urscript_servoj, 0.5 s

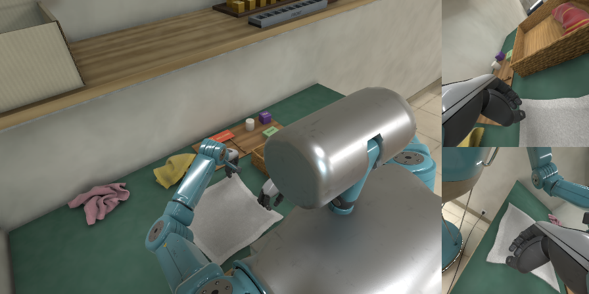R joints 81 59 -90 137 70 -49 2, 343 -112 47, 0 0 -100, 22 98 0, 10, tips 15 35 123, 21 61 125, 4 60 125. L joints 68 4 -61 80 49 -69 5, 544 -85 48, 1 0 -100, -55 83 0, 12, tips 15 -33 124, 21 -59 125, 4 -60 125. Torso joints 251. Base. Camera -37 298 794, 64 -38 -66, -55 -83 -6
servoj([1.4143, 1.0222, -1.5718, 2.3879, 1.2213, -0.8604, 0.0374]) # right
rq_move(228) # right
set_thumb([0.015, 0.035, 0.123]) # right
set_index([0.021, 0.061, 0.125]) # right
set_middle([0.004, 0.060, 0.125]) # right
servoj([1.1893, 0.0772, -1.0594, 1.3955, 0.8530, -1.2102, 0.0860]) # left
rq_move(223) # left
set_thumb([0.015, -0.033, 0.124]) # left
set_index([0.021, -0.059, 0.125]) # left
set_middle([0.004, -0.060, 0.125]) # left
set_torso([0.251])
set_base([0.000, 0.000, 0.0000])

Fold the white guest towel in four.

servoj([1.4359, 0.9639, -1.5160, 2.3208, 1.0535, -0.9461, 0.4346]) # right
rq_move(172) # right
set_thumb([0.015, 0.022, 0.124]) # right
set_index([0.021, 0.072, 0.126]) # right
set_middle([0.004, 0.072, 0.125]) # right
servoj([1.0702, 0.3614, -0.9823, 1.8704, 0.6870, -1.4286, 0.4977]) # left
rq_move(175) # left
set_thumb([0.015, -0.023, 0.124]) # left
set_index([0.021, -0.071, 0.125]) # left
set_middle([0.004, -0.071, 0.125]) # left
set_torso([0.253])
set_base([0.000, 0.000, 0.0002])
